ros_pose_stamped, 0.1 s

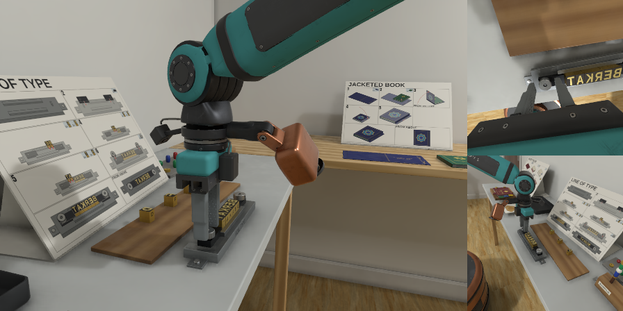R 550 -148 47, 0 0 -100, 13 -99 0, 38. Camera 330 274 262, 38 -90 -22, -92 -39 1
pose: {position: {x: 0.5496, y: -0.1475, z: 0.0466}, orientation: {x: 0.998, y: 0.065, z: -0.001, w: 0.001}}
gripper: {position: 0.0383}

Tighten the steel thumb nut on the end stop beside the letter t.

pose: {position: {x: 0.5501, y: -0.1471, z: 0.0894}, orientation: {x: 0.998, y: 0.065, z: -0.001, w: 0.001}}
